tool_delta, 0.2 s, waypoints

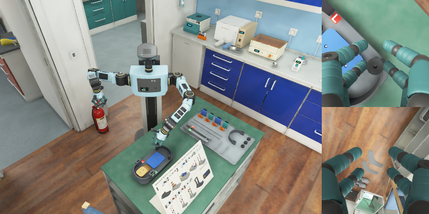R -504 1140 1300, 0 100 0, 97 0 -26, 37, tips 19 -26 131, 19 27 131, -19 27 131, -19 -27 131. L -50 1201 947, -49 87 -2, -4 0 100, 21, tips 18 19 131, 19 -18 131, -19 -20 131, -19 19 131. Base. Camera 1314, 0 67 74, 100 1 0

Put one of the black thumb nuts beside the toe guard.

R500500500500500499501t500499500i500500500m500500500r500500500 L498501499500500500501t500500500i500500500m500512496r500488496 B501500500
